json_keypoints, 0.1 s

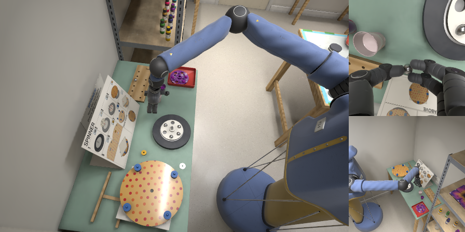R 925 -66 81, 15 -2 -99, -43 90 -8, 8, tips 0 -17 158, 15 15 160, -15 13 159. Base. Camera 599 550 1114, 14 -50 -85, -93 -37 6
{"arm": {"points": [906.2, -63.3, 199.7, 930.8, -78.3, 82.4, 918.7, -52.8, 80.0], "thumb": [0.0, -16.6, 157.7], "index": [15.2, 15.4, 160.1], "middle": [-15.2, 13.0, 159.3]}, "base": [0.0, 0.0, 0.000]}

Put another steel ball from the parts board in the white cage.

{"arm": {"points": [866.3, -25.6, 201.4, 881.2, -37.5, 82.5, 875.4, -18.4, 81.6], "thumb": [0.0, -11.4, 155.6], "index": [15.2, 5.6, 154.2], "middle": [-15.2, 7.3, 156.1]}, "base": [-0.1, 0.0, 0.000]}
